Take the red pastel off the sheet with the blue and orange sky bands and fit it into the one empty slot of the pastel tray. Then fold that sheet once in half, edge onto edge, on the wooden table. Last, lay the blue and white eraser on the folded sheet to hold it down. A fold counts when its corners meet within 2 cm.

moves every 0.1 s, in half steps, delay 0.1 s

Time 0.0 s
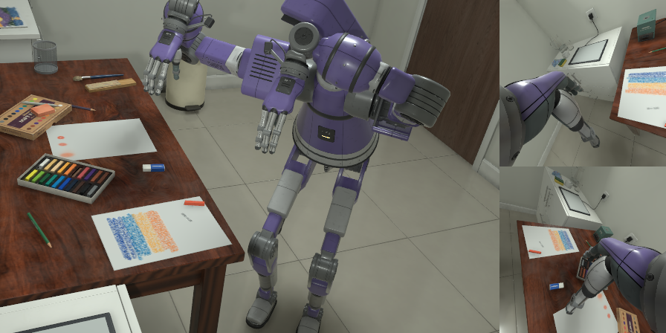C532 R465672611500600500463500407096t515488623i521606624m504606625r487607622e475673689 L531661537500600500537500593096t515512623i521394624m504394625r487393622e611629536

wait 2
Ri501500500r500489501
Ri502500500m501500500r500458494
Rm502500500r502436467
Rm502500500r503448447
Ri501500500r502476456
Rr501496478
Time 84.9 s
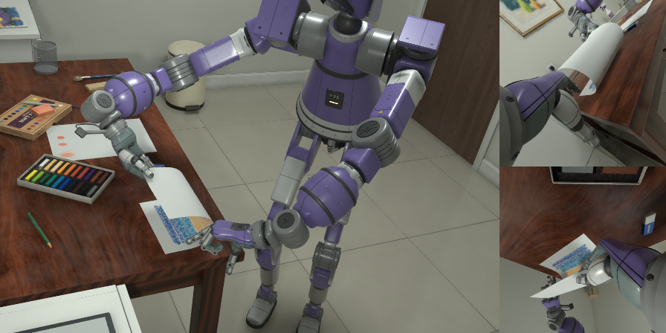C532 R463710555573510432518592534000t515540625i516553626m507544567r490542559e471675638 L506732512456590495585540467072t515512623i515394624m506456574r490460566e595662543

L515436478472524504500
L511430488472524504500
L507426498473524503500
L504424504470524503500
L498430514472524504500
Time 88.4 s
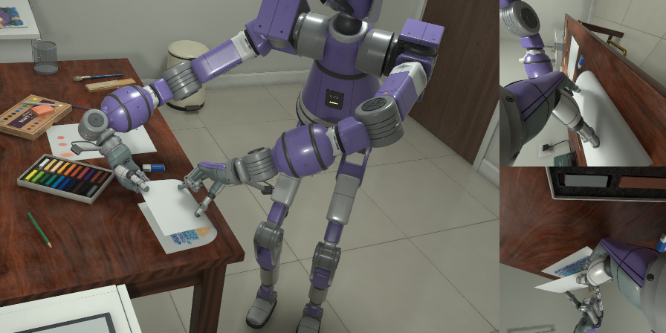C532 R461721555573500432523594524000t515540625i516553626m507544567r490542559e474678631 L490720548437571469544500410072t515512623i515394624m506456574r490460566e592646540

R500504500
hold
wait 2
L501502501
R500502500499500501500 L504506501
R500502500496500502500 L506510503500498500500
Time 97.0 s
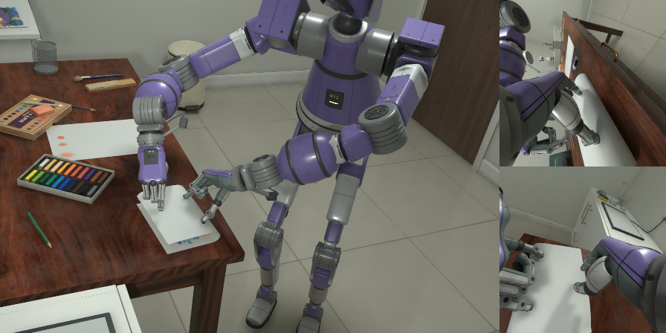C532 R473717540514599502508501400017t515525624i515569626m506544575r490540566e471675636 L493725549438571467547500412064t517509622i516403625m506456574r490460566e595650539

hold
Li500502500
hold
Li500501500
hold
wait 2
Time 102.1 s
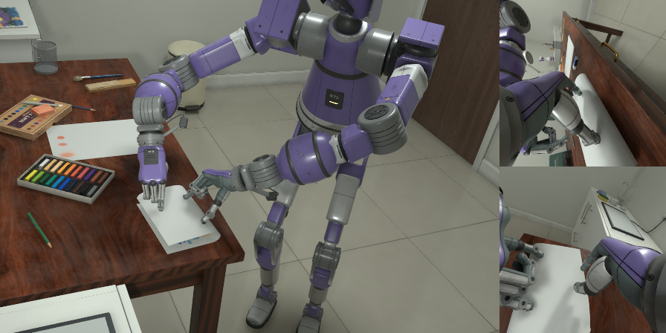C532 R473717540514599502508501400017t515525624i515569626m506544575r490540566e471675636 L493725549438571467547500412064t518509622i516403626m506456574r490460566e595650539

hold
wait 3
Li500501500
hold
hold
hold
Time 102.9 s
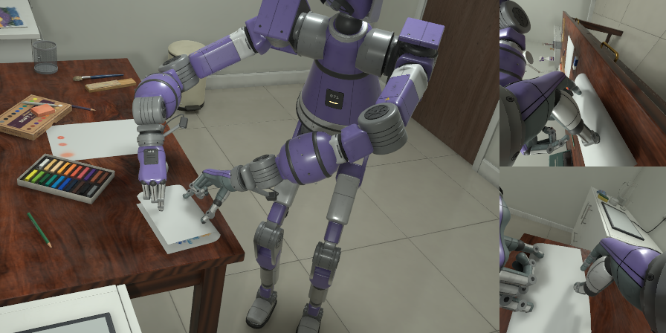C532 R473717540514599502508501400017t515525624i515569626m506544575r490540566e471675636 L493725549438571467547500412064t518508622i515401625m506456574r490460566e595650539

Li500501501
Li500502501
hold
hold
Li501500500
Li501499499
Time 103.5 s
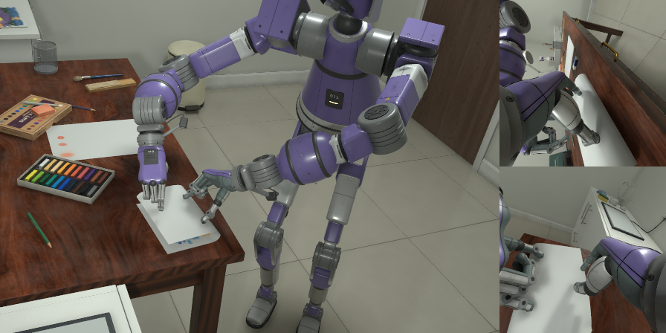C532 R473717540514599502508501400017t515525624i515569626m506544575r490540566e471675636 L493725549438571467547500412064t518508622i515403626m506456574r490460566e595650539

Li500498499
Li500498499
Li500499500
hold
Li500501500
hold
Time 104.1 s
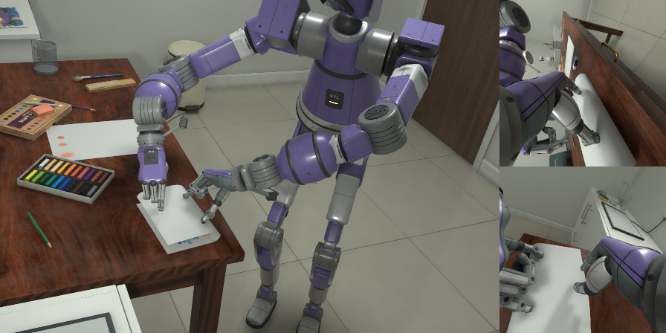C532 R473717540514599502508501400017t515525624i515569626m506544575r490540566e471675636 L493725549438571467547500412064t518508622i515401625m506456574r490460566e595650539

Li500502500
Lt500500501
R500502500 Li501502501
R503514500 Li501503501
R507530498 Li501503501
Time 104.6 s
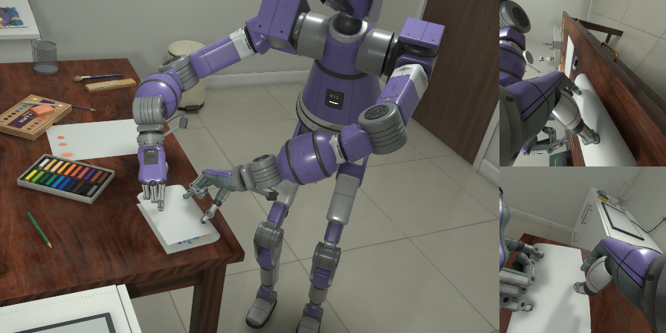C532 R473717540514599502508501400017t515525624i515569626m506544575r490540566e471675636 L493725549438571467547500412064t517508623i515403626m506456574r490460566e595650539

R510540498 Li500503501
R508540500
R507538501
R503534500
R500530500
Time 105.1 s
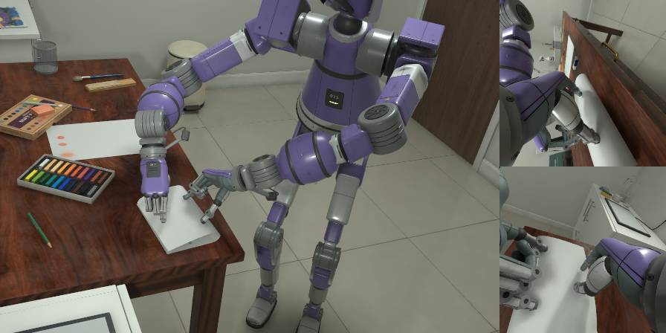C532 R475726539514599502508501400017t515525624i515569626m506544575r490540566e473678636 L493725549438571467547500412063t517508623i515405626m506456574r490460566e595650539

R500528500 Li500499500
R500522500
R500516500 Li500498499
R500512500
R500512500 Lt501500500i500497499
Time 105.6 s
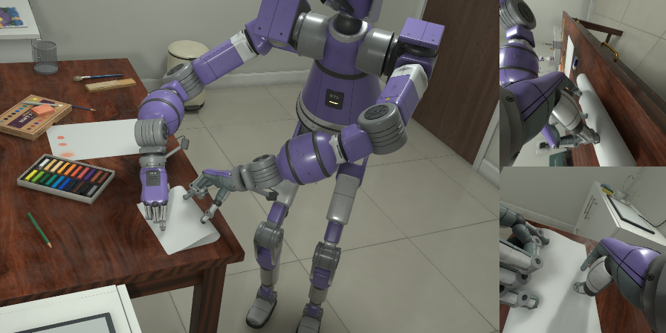C532 R475732539514599502508501400017t515525624i515569626m506544575r490540566e475681635 L493725549438571467547500412063t517508623i515404626m506456574r490460566e595650539

Li500495499
Rt500499500 Li500492499
Li500493498
hold
hold
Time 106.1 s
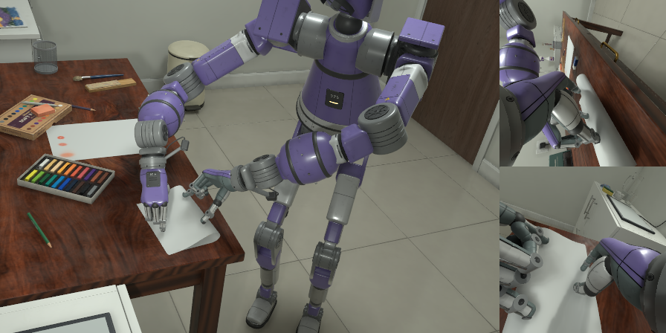C532 R475733539514599502508500400017t515524624i515568625m506544575r490540566e475681635 L493725549438571467547500412067t518508623i515397625m506456574r490460566e595650539

Rt500500501i499502500
hold
hold
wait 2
Rt500499500
hold
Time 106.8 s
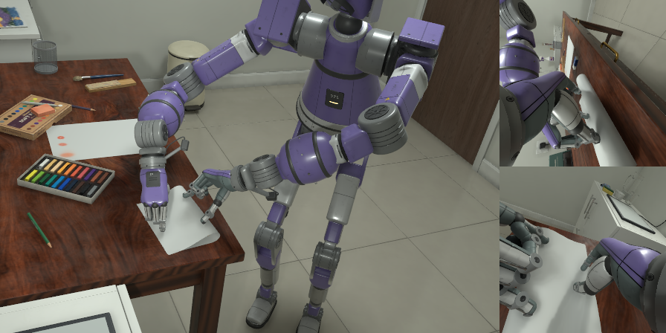C532 R474732539514599502508501400017t515525625i515570625m506544575r490540566e475681635 L493725549438571467547500412066t518508623i515399625m506456574r490460566e595650539

hold
hold
Rt500499500
hold
Ri499501501
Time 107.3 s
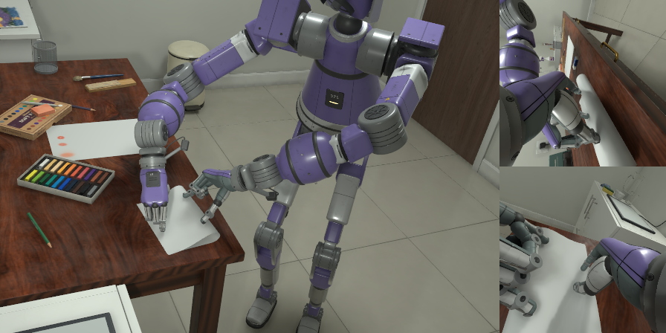C532 R474732539514599502508501400017t515524625i515569625m506544575r490540566e475681635 L493725549438571467547500412066t518508623i515399625m506456574r490460566e595650539

hold
hold
hold
hold
hold
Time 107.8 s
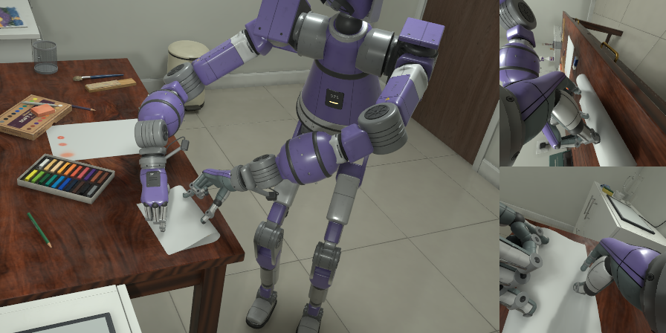C532 R475732539514599502508500400017t515524625i515569626m506544575r490540566e475681635 L493725549438571467547500412066t518508623i515399625m506456574r490460566e595650539

hold
Ri499502500
hold
hold
Ri500503500
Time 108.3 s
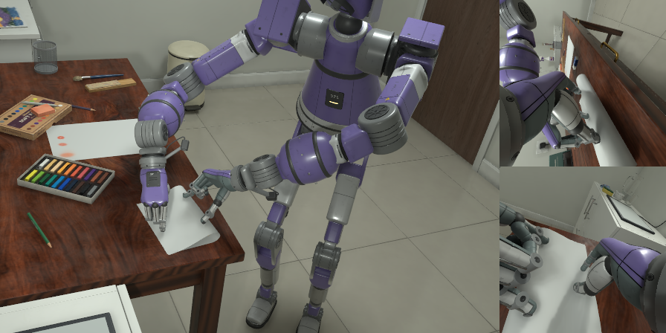C532 R475732539514599501508500400017t515524625i515569626m506544575r490540566e475681635 L493725549438571467547500412066t518508623i515399625m506456574r490460566e595650539

hold
hold
Rt500499500
Ri499502500
hold
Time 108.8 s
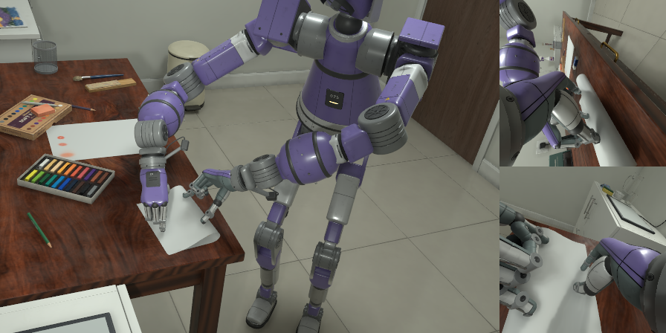C532 R474732539514599502508501400017t515524624i515569625m506544575r490540566e475681635 L493725549438571467547500412066t518508623i515399625m506456574r490460566e595650539

hold
hold
hold
hold
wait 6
Ri499502501
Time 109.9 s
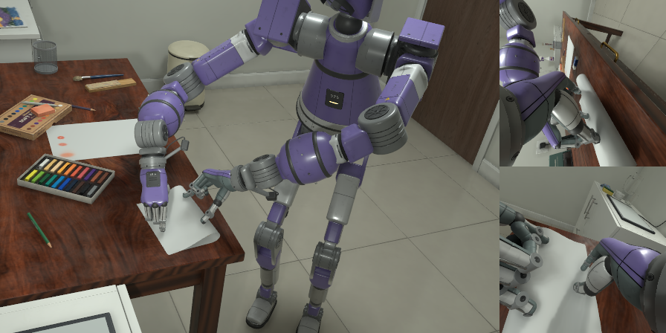C532 R474733539514599502508501400017t515524624i515569625m506544575r490540566e475681635 L493725549438571467547500412066t518508623i515398625m506456574r490460566e595650539

Rt499499500
hold
hold
hold
Rt500499500
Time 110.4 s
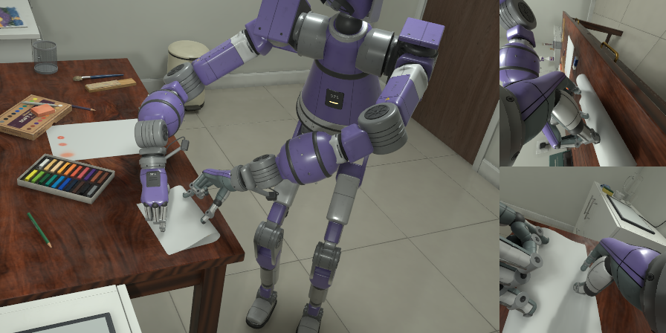C532 R475732539514599501508500400017t515524624i515569626m506544575r490540566e475681635 L493725549438571467547500412066t518508623i515398625m506456574r490460566e595650539

L500504500500498500500
L502512507
L503520511500496500500
Ri500503500 L505524513i500495498
L506522511500496500500i500494498
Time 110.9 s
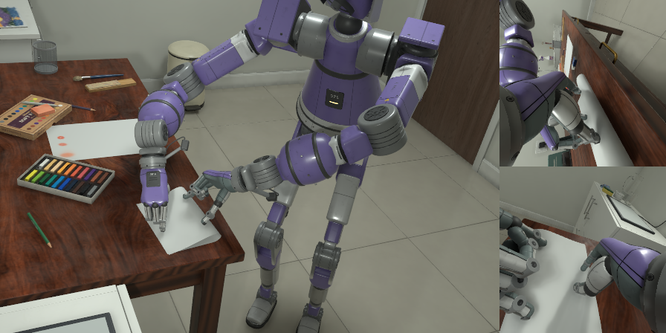C532 R475732539514599501508500400018t515524624i515569626m506544575r490540566e475681635 L494727550438571466548500412066t518508623i515398625m506456574r490460566e595651539

L509520508i500493498
L512518508
L512516505i500496499
L509514505
L507512504
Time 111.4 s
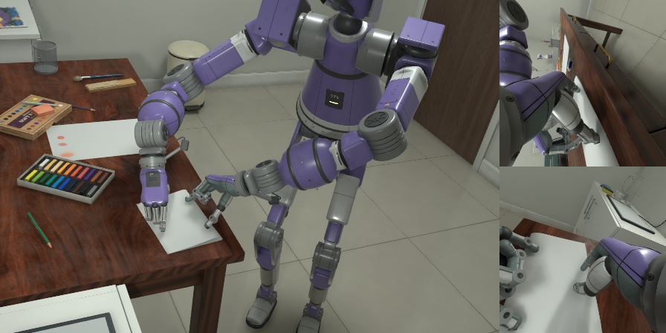C532 R474733539514599501508500400018t515524624i515569625m506544575r490540566e475681635 L496732552439571465550500413069t517508623i515393623m506456574r490460566e596655540

Ri499503500 L506508503i501499500
L503506503i501500500
L501504501i502501501
Rt500504500i500497500m500500499r500500499 Li502502501
Rt501505499i501495499m501500497r500500497 Lt504500500
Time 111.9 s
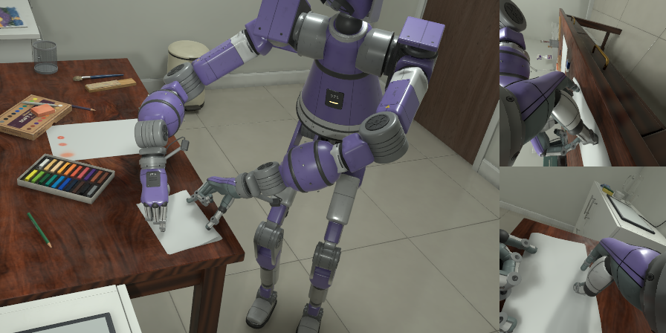C532 R475733539514599502508501400018t515524624i515570625m506544575r490540566e475681635 L497733553438571465550500413069t515508623i514392622m506456574r490460566e597656540

Li502502501
Rt500505499m500500497r500500497 Li502502501
Rm500500497r500500497 Li501503501
Rm500500497
Rm500500497r500501497 Li501503501
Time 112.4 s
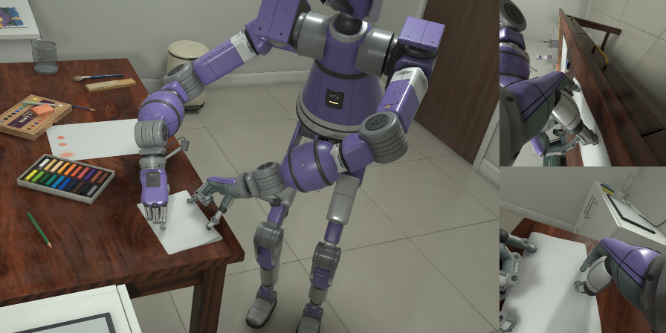C532 R474733539514599502508501400013t515527624i516565624m506544571r490540563e475681635 L497733553438571465550500413069t515509623i515393623m506456574r490460566e597656540

Rt500501500i499500501m500500497
Ri499501501m500500499r500501499
Rt500500501r500500501
Rm500500502r500500502 Li501503501
Rm500500503r500500502
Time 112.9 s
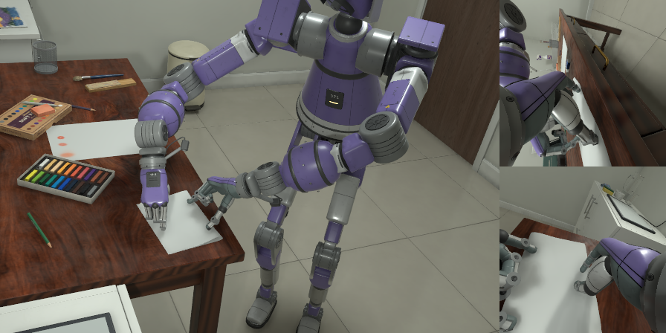C532 R475733539514599502508501400012t515527624i516564625m507544567r490541560e475681635 L497733553438571465550500413069t515509623i515394623m506456574r490460566e597656540

R500506500t500501500r500500502
Rm500500502r500500502 Li501504501
Rm500500502 Li501505501
Rr500499502 Li500505502
Rm500500502 Li500506502
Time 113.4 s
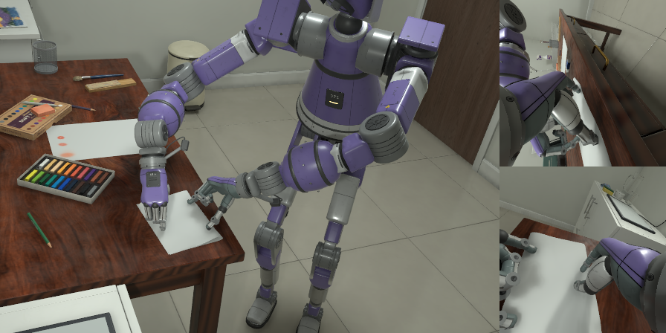C532 R474733539514599502508501400012t516528624i516565625m507544571r490541563e475681635 L497733553438571465549500413068t515509623i516396624m506456574r490460566e597656540

Li500507502
hold
Li501505501
hold
hold
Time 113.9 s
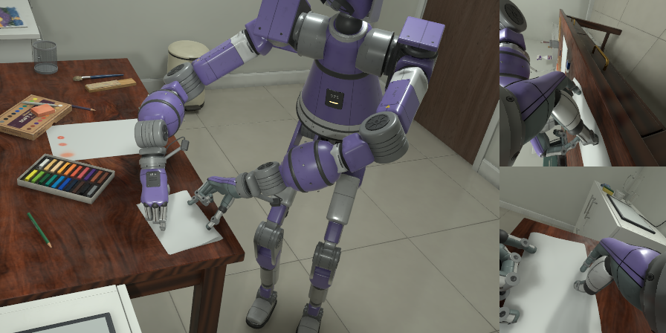C532 R474733539514599502508501400012t516528624i516565625m507544572r490540564e475681635 L497733553438571465549500413065t515509623i515401625m506456574r490460566e597656540

Li502504501
hold
Li502505501
hold
Li502506502
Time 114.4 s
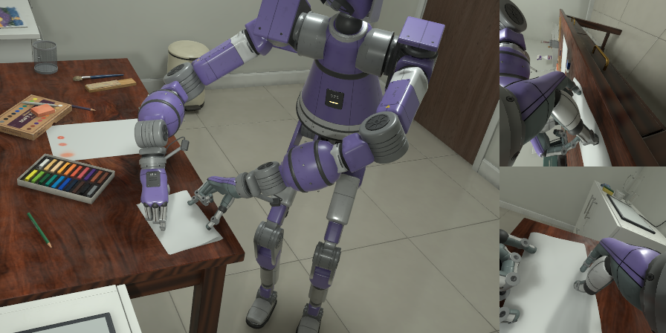C532 R474733539514599502508501400012t516528624i516565625m507544572r490540564e475681635 L497733553438571465549500413065t515509623i515401625m506456574r490460566e597656540

hold
hold
hold
hold
Rr500500501 Li501504501
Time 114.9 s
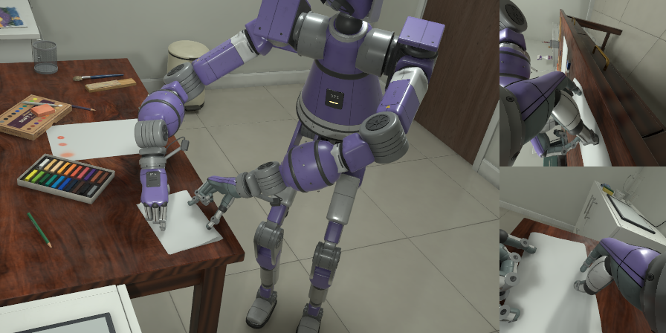C532 R474733539514599502508501400012t516528624i516565625m507544572r490540564e475681635 L497733553438571465549501413064t516509623i516403626m506456574r490460566e597656540

hold
Li501503500
Li501502500
hold
hold
hold
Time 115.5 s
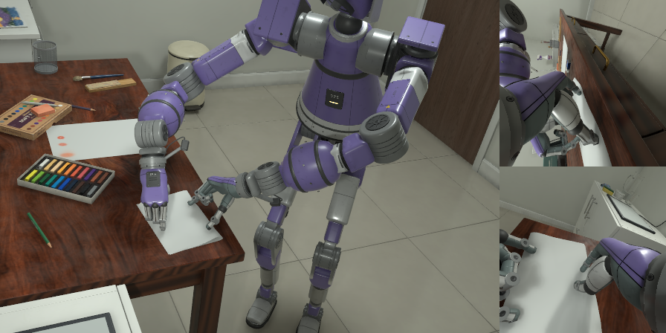C532 R474733539514599502508501400012t516528624i516565625m507544572r490540565e475681635 L497733553438571465549501413065t515509623i515402625m506456574r490460566e597656540

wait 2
Li501503501
Li501504501
hold
Li502504501
hold
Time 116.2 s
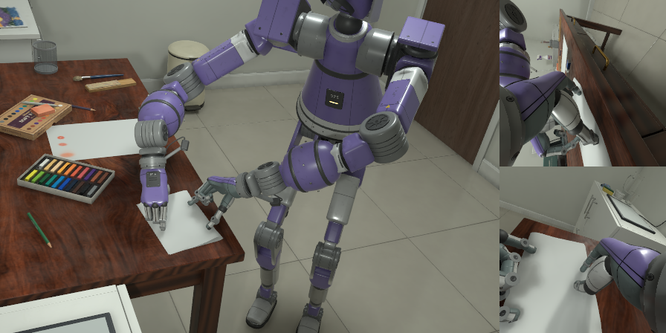C532 R474733539514599502508501400012t516528624i516565625m507544572r490540565e475681635 L497733553438571465549500413064t515509623i515402626m506456574r490460566e597656540

Li502504501
hold
hold
Li501505501
hold
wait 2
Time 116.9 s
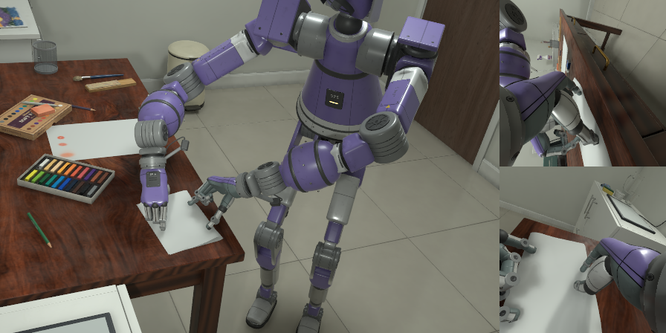C532 R474733539514599502508501400012t516528624i516565625m507544572r490540565e475681635 L497733553438571465549501413064t515509623i515403626m506456574r490460566e597656540

hold
hold
Li502505501
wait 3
Li501505501
hold
hold
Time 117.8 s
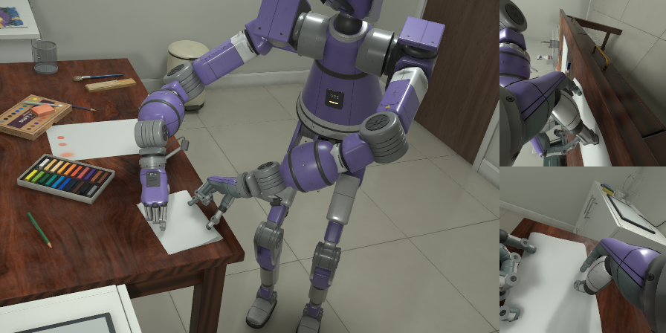C532 R474733539514599502508501400012t516528624i516565625m507544572r490540565e475681635 L497733553438571465549501413064t516509623i516403626m506456574r490460566e597656540

hold
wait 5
Li502505501
hold
hold
hold
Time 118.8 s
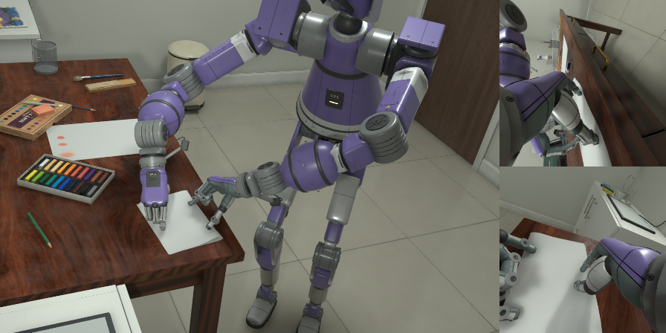C532 R474733539514599502508501400012t516528624i516565625m507544572r490540565e475681635 L497733553438571465549501413064t516509623i516404626m506456574r490460566e597656540

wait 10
R500492500
R500478503t499500500 Li501505501
R496456513499500501500t500497500i500503500m500500501
R493442529500498503500t500493500i500507500
R488438551500496503500t500491500i500509500m500500502r500500501
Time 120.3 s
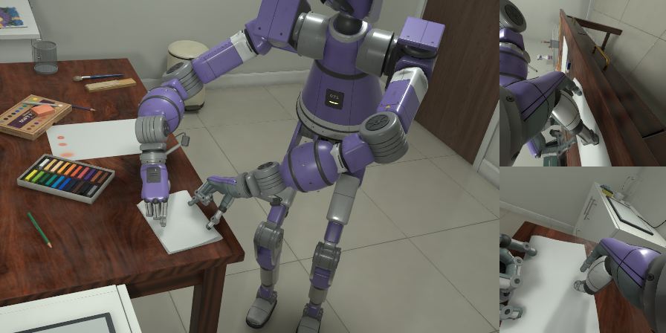C532 R475730540514599502508501400012t515528624i515566625m507544573r490540565e474679637 L497733553438571465549501413064t516509623i516404626m506456574r490460566e597656540

R483446572499494504500
R479466592499494504500e469436593
R478488604500492506500
R474500612500492506500t500499500
R476504606497492506500e478366583
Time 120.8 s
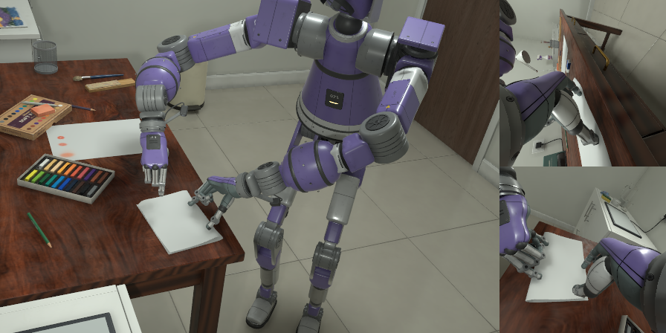C532 R470717557510600501511500401025t515519624i515575625m507544575r490540566e467665656 L497733553438571465549501413064t516509623i515404626m506456574r490460566e597656540

R480504599499490504500
R483502596499490504500e488312508 Le499504501
R477504596500492506500e503352500
R466502605499498507500e518408528
R474504596500496506500
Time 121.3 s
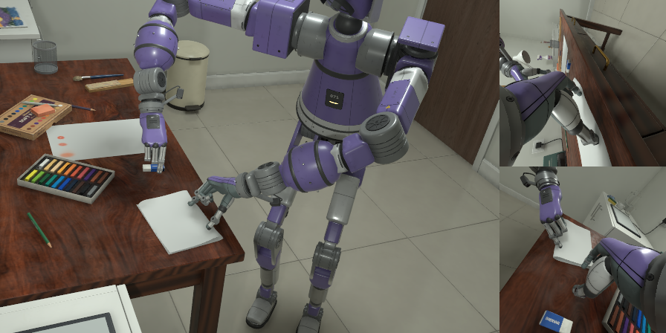C532 R464718585504600500520499402026t515518624i515575625m507544575r490540566e463626667 L497733553438571465549501413063t516509623i515405626m506456574r490460566e597656540

R482502573499496504500 Li502504501
R491504546
hold
R499502507
hold
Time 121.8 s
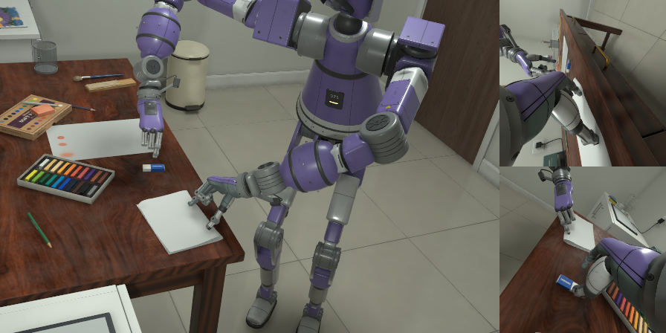C532 R460718601500600499522499402026t515518624i515575625m507544575r490540566e467619675 L497733553438571465550501413063t516509623i516405626m506456574r490460566e597656540

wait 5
Li501503501
hold
hold
hold
Li502502500
hold
Li502501500
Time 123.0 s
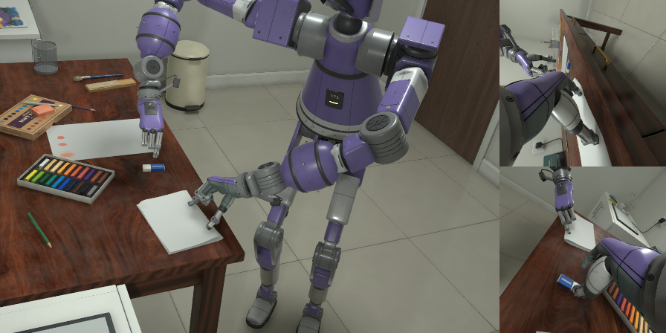C532 R460718602500600500522499402026t515518624i515575625m507544575r490540566e467619675 L497733553438571465549501413063t516509623i516405626m506456574r490460566e597656540

hold
hold
R499514499501498501500 Li501502501
R499530499t500505500i500496500m500500499r500500499
R499544499t500502500i500499500r500501500
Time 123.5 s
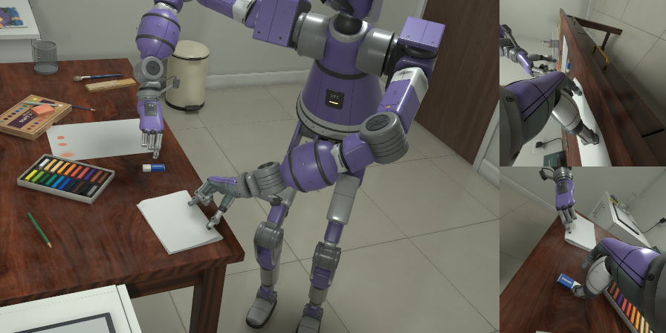C532 R460720602500600500523500403026t515518624i515575625m507544575r490540566e467620675 L497733553438571465550501413063t516509623i516404626m506456574r490460566e597656540

R500548500t500502500i500499500r500501500
R500540500t500507499i500493499m500500499r500500499
R500532500t500501500i500499500m499500500r500499500 Li501501500
R500524500t500506499i500494499m500500499r500500499 Li501500500
R499522499t500497501i500503501m500500501r500500501
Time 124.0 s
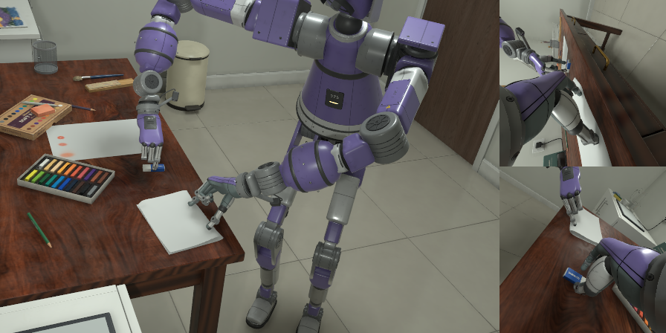C532 R460730602500600500523500403018t515524624i515570625m506544573r490540566e465627673 L497733553438571465550501413063t516509623i515404626m506456574r490460566e597656540

R499514499m500500501
hold
Rt500498500
Rt500504500i500497500 Li501500500
Rt500507500i499495500
Rt500506500 Li502499500
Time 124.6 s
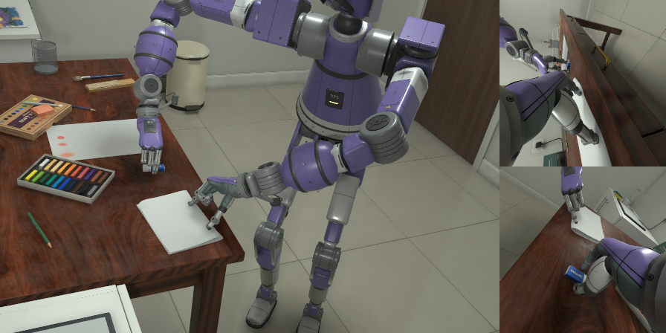C532 R460732601500600500523500403019t515524625i516571626m506543574r490540566e465630672 L497733553438571465550501413063t516508623i515404626m506456574r490460566e597656540

R500500500500498500500t500506500i500495500
Rt500505500i500494500
Rt500505500i501494500
Rt500505500i501494500
Rt500504498i500495498r500500499
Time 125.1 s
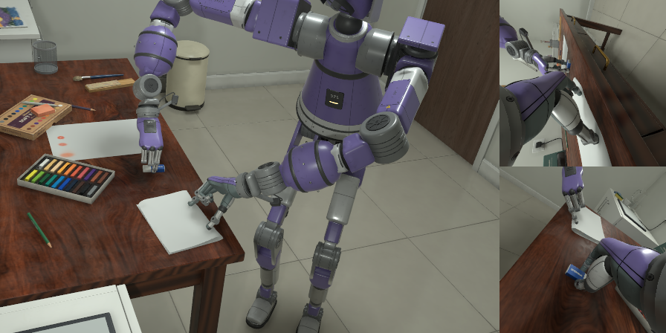C532 R460732601500600500524500403008t515531625i515565626m506544574r490540566e465630672 L497733553438571465550501413063t516508623i516404626m506456574r490460566e597656540

Rt501510497i501490497m500500498r500500497
Rt501515495i502486495m500500497 Li501499500
R500500500r500500497
R500492500t501515495i502486495m500500497r500500497
R499484499m500500497
R499472499i502486496m500500497r500500497
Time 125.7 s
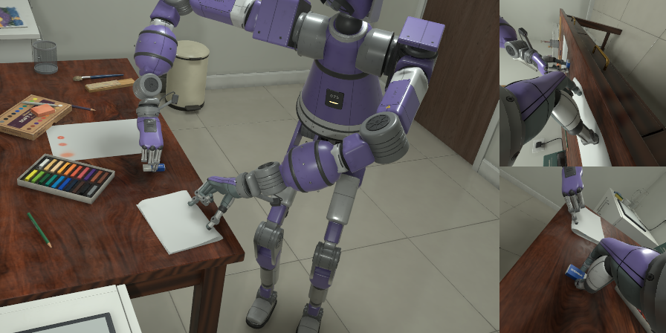C532 R460731602500600500524500403007t515532624i515563625m506544571r490540562e465629672 L497733553438571465550501413063t516508623i515404626m506456574r490460566e597656540

R500464500
R500462500m500500497r500501497
R500468500 Li501498500
R499480499
Rm500500497r500501498
